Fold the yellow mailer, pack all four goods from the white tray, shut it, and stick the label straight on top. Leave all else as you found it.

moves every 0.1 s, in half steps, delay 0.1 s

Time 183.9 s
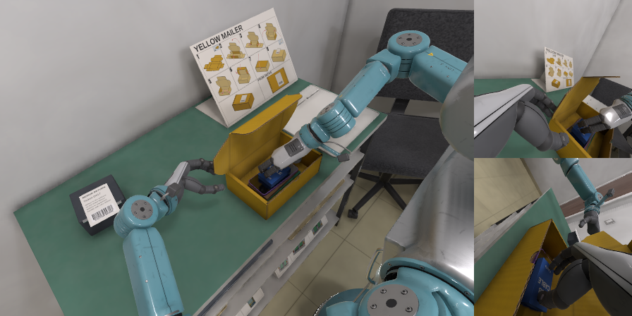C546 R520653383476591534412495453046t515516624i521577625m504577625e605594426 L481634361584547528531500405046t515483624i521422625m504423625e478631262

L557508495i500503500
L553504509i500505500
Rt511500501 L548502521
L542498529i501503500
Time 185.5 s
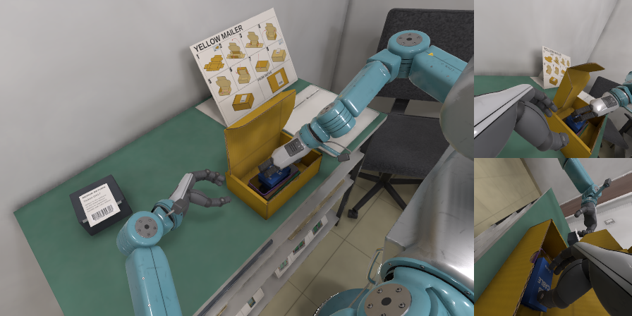C546 R520653383476591534412495453045t516517624i521577625m504577625e605594426 L484635353584547527531500405045t515483624i521423625m504424625e480631254

R512438495t509499500 L506502498500502503500
R532420493497502503500t498500500 L538498482503510524500
R557432498493504501500t492500500 L570498467506518546500e500472455
R574458517476510497500t492501500e594480518 L587500463508522557500
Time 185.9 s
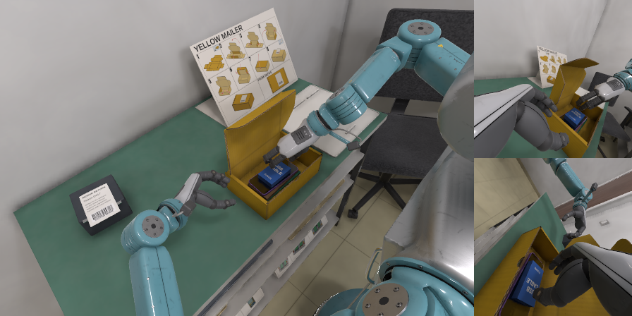C546 R527640382476592532411493454046t520516625i521577625m504577625e612586428 L491635349576560523523507403045t515483624i521423625m504424625e480629249

R583478539459516496500t495500500e628500517 L589500471508524557500
R583490552451520496500 L585500508508524557500
R585496556449520494500t499500500 L577500544508524557500
R585496556448520493500 L567500566508524557500
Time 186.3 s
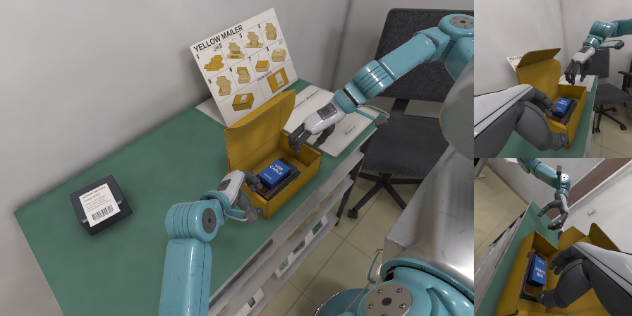C546 R543636389480598507407484468045t516517625i521577625m504577625e633587430 L507636348551584517503518402045t515483624i521423625m504424625e479625247

R582496559448520493500 L559500576508524557500
R570496569451520493500 L558502580508524557500
R553494581451520493500 L553508581508524557500
R536494591449520494500 L541522579508522557500
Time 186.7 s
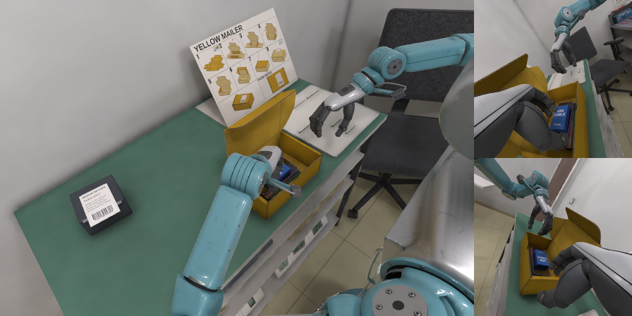C546 R559635402483595474403480489045t515517625i521577625m504577625e660593425 L518637365515598516477519405045t515483624i521423625m504424625e476627273

R516494596449520494500 L524540575508522557500
R484498587449520494500 L509556570509524559500
R453502574449522494500e442506525 L498564561508522554500
R442506567449522494500e432508526 L494556535505514533500
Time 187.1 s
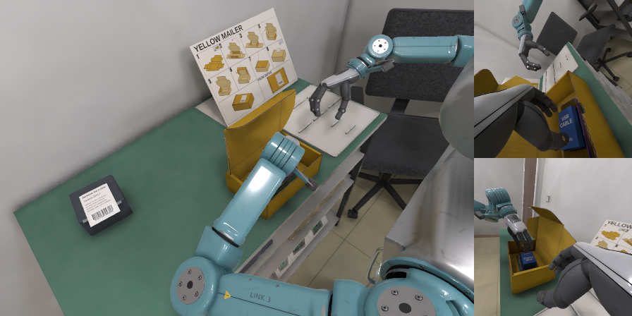C546 R558634422480577439402485514045t515517625i521577625m504577625e658597425 L521648382472593523453508412045t515483624i521423625m504424625e481627296

R442504567451522496500e425522524 L497542511
R441506566449522494500e425538518 L497532500501500501500
R444506558452520494500e426544513 L499522499
R451506514470514497500e456538505 L499518499
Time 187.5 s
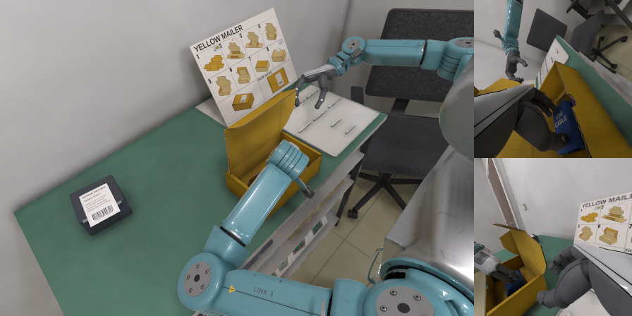C546 R546633433473554420405496530045t515517625i521577625m504577625e646601429 L521653384467591526450506413045t514483624i521423625m504424625e482629296

R462504469e490528498
R486502448e520518495
R511502450e539512492 Lt504499501
R530506452e552510489
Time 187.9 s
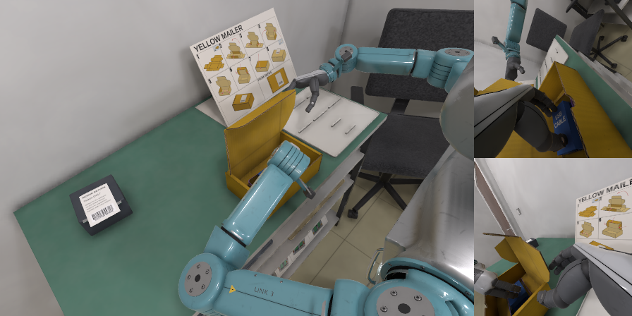C546 R542634426469547417406500535046t515517625i521577625m504577625e644608428 L521653384467591526450506413045t513484624i521423625m504424625e482630296

R537508451
R530512446 Lt505499501
R517514444i500497500
R502512445 Lt506499501
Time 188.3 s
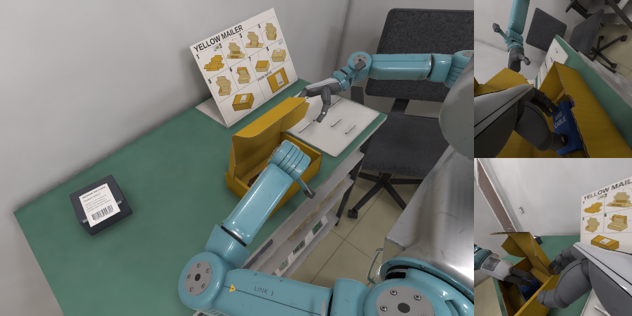C546 R547635417469548418406499535047t515517625i521580625m504577625e652609426 L521653384466591525450506413045t513483624i521423625m504424625e482630296

R490506447i500495500 Li500500501
R477502453i500495500 Lt507499500
R467498460
R462496469 Lt507499500
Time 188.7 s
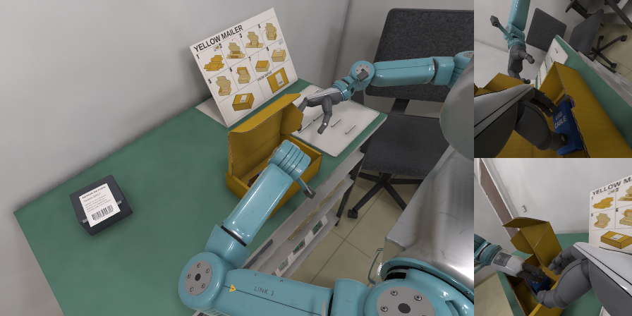C546 R544636405469547417406500535044t515517625i521574625m504577625e652609426 L521653384466591526450506413045t513483624i521423626m504424625e482630296

R468496483i500501500 Lt507499500
R502498509i500502500 Lt508499500
R537500539i500502500e530492492 Li500499499
R560502570i500503500e540490488
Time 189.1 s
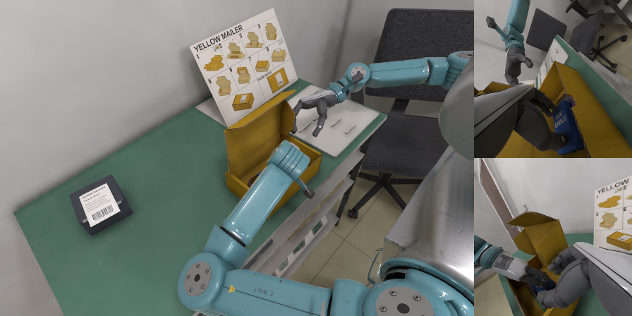C546 R544635406469547417406500535044t515517625i521574625m504577625e652609426 L521653384466591526450506414045t514483624i521423626m504424625e482629296

R562502584i500503500e538494488
R539500559e519498494 Lt508500501
R514500522 Li500501500
Lt509500501
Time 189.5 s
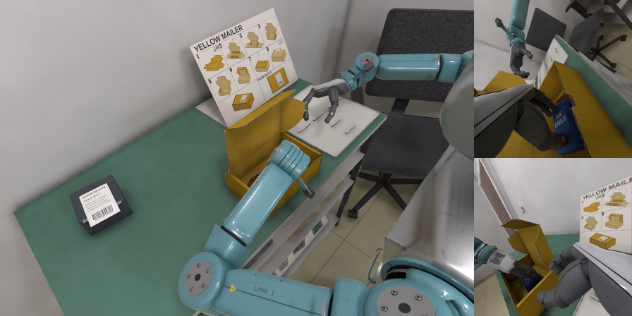C546 R553635418469547417406499535045t515517625i521577625m504577625e657608425 L521653384466591525450506413045t514483624i521422625m504424625e482629296

hold
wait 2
R497502503 Lt509500500
hold
hold
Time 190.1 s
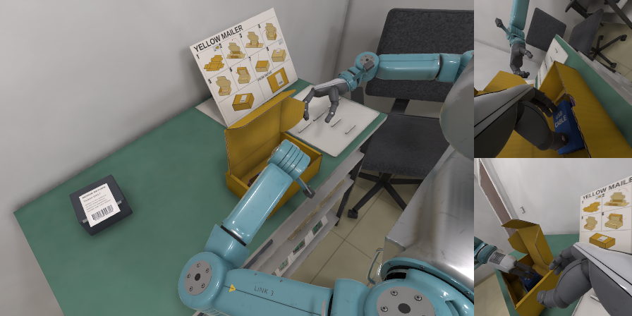C546 R553636418469547417406500535045t515517625i521577625m504577625e657608425 L521653384466591525450506413045t514483624i521423625m504424625e482629296

hold
Lt509500500
Re500516497
Re499526496 Lt510500500
Re500526494 Lt510500501
Re498528494
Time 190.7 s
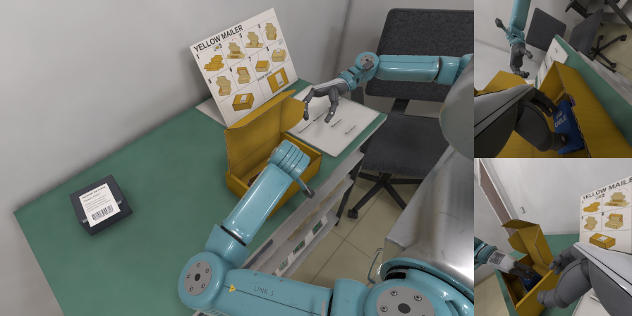C546 R553636418469547417406500535045t515517625i521577625m504577625e657612424 L520653384466591525450506413045t515483624i521423625m504424625e482629296

Re499530493
R499502501e496532493
Re495528494
hold
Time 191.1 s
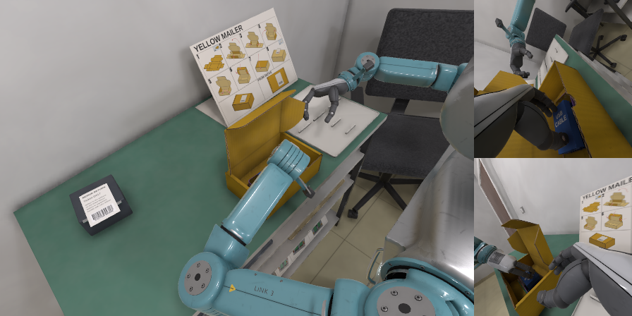C546 R553636418469547417406500535045t515517625i521577625m504577625e656618423 L520653384466591525450506413045t515483624i521423625m504424625e482629296

hold
hold
R497482521495502510500 L502478496
R491464538490506519500 L503438489
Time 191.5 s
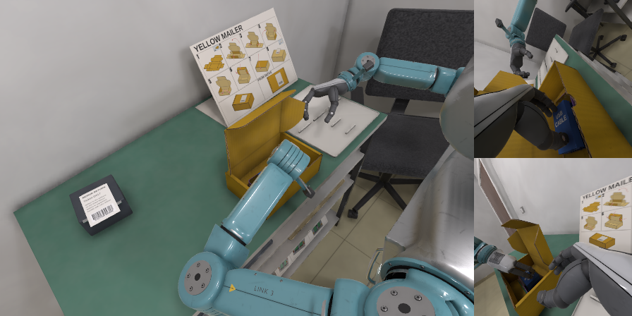C546 R553635418469547417406499535045t515517625i521577625m504577625e656619422 L520653384466591525450505413044t516483625i521423625m504424625e482628297

R470458532489508523500 L506424473t500501500
R450458515489508523500 L504438451500500494500t493500499
R437460505487508522500 L485460438500494479500t492500499
R439466501489508521500 L464476433499488460500t495500500
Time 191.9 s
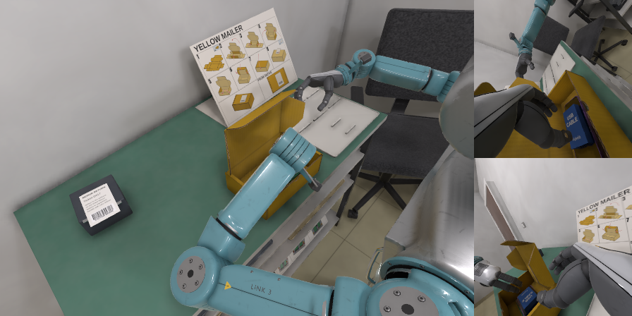C546 R546627424459535416409488539045t515517625i521577625m504577625e651622423 L522640378468591525450507413045t520483625i521423625m504423625e479623296

R462480499 L453488429499486448500
R487494501498502504500 L450494429499484445500t499500500e486504367
R499500501 L449496430499484445500
L449498430499484445500
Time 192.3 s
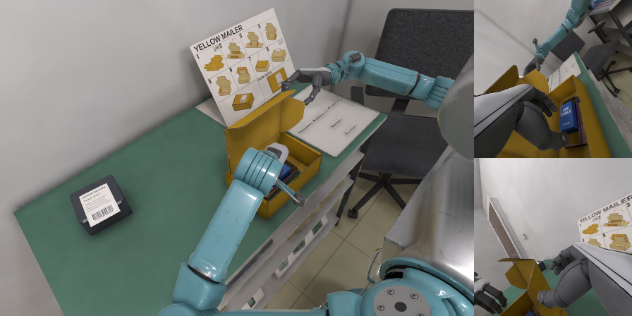C546 R538622424453527416412481543045t515517625i521577625m504577625e645626423 L513636361503597524467523409045t515483624i521423625m504423625e475624265

L446498430499486445500
L444498434500486446500
L435492448500484446500
L426488465499484448500
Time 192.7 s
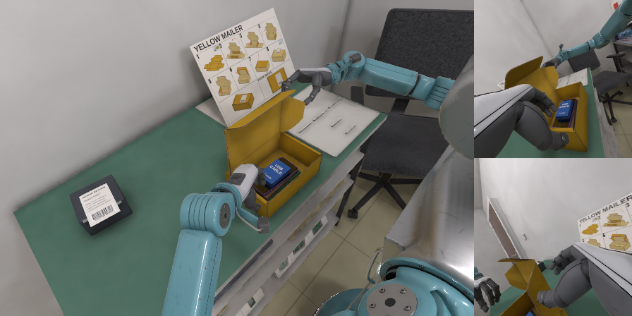C546 R538622424453527416412481543045t515517625i521577625m504577625e645626423 L503635347539588526489533406045t515483624i521423625m504423625e479621242

L419486478497486446500
L422484494499486445500
L442480528500486449500
L463478560498488453500
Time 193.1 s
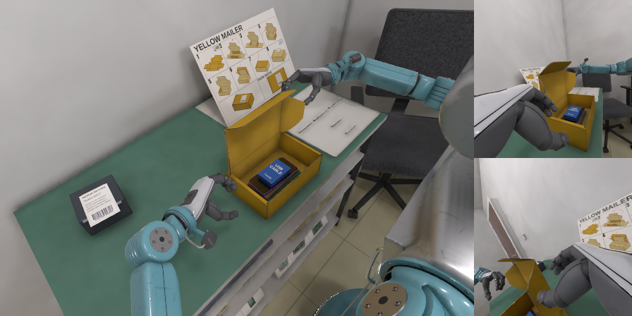C546 R538622424453527416412481543045t515517625i521577625m504577625e645626423 L487631344567567532513532406045t515483624i521423625m504424625e480624243

L474476576500488455500
L476476578500486455500
L474478576500486455500
R497500497 L481478575500488457500
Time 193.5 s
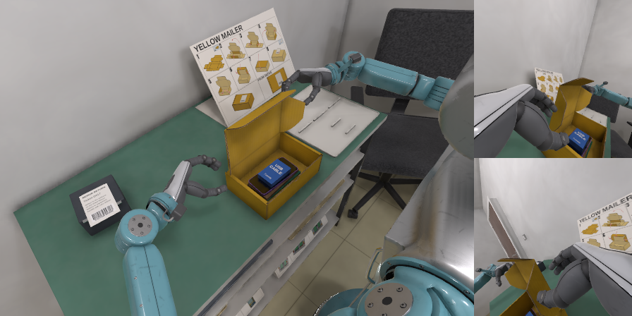C546 R538622424453527416412482543045t515517625i521577625m504577625e645626423 L482625358581544538529525408045t515483624i521423625m504423625e479629255

R480500480 L508486566500492473500e499508547
R463500461501500501500 L535494552
R462500451503500503500 L549500537503498503500
R473502452507500507500 L551502524508498509500
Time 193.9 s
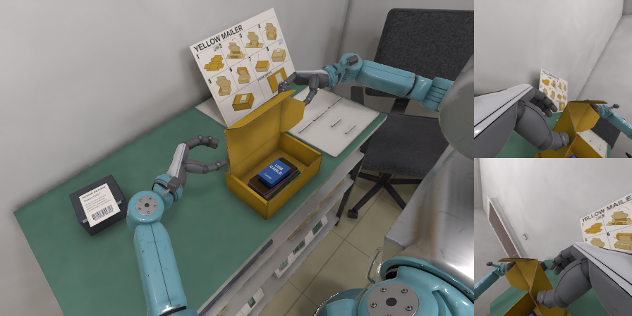C546 R532622419453527416412481543045t515517625i521577625m504577625e642627423 L484621373587527542538518410045t515483624i521423625m504423625e479632267

R500508457517500517500 L544508498519498518500
R524512460528500526500e535524482 L538514474530500527500
R533516462535500533500e541534474 L536518465535500533500
R533522465538500536500i500499500e533546465 L536522465536500535500
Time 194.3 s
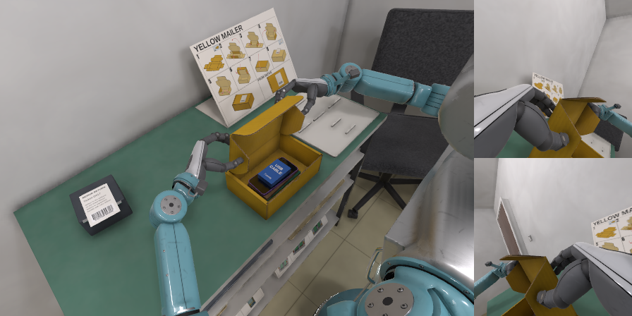C546 R534624410449533421416462539046t515516625i521578625m504577625e647633420 L493624372582533548535539414045t515484624i521423625m504423625e483639261

R530528468538500536500e527554458 L533528468538500536500
R529532469538500536500e520558453 L530532471538500536500
R526538472538498536500e513560448 L527536473538502536500
R523542474538498536500i500498500e505558445 L524540476538502536500
